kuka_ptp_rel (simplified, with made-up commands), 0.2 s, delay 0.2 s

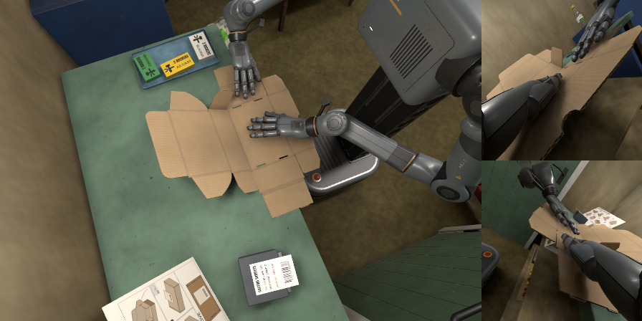R joints -14 46 -4 114 90 -68 -69, 402 -252 765, 7 23 -97, 25 94 24, 29, tips 58 103 74, 33 143 96, 6 155 99, -22 145 96. L joints -9 31 -61 112 -47 -40 67, 381 -19 752, 35 -16 -92, -84 38 -39, 29, tips 58 -103 74, 33 -143 96, 6 -154 101, -22 -145 97. Torso joints 644. Base. Camera 622 295 1657, -10 -28 -96, -93 36 -1

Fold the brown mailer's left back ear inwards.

R: PTP_REL {A1 -0.13, A2 0.03, A3 0.00, A4 0.26, A5 -0.12, A6 0.08, A7 0.14}
R: GRIP(27.2)
R: SET_index({index_x 0.1, index_y -1.5, index_z 1.3})
L: PTP_REL {A1 1.66, A2 7.30, A3 0.46, A4 8.18, A5 9.80, A6 -1.75, A7 -5.65}
L: GRIP(23.7)
L: SET_middle({middle_x 0.0, middle_y -0.8, middle_z -1.2})
L: SET_ring({ring_x -0.4, ring_y -1.8, ring_z -1.0})
